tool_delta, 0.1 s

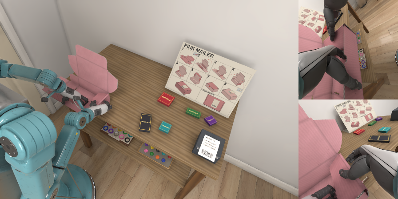R -206 773 608, -26 53 80, 96 18 20, 39, tips 21 25 124, 21 76 126, 4 83 125. L -349 814 625, -18 97 16, -98 -18 -6, 95, tips 16 8 123, 21 -96 126, 4 -107 125. Base. Camera 841, 6 76 64, 100 -8 0

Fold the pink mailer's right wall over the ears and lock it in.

R496499500500497501524t490476500i501511499m500501501 L498507488496501501488t499494502i501506500m500509500 B500500500
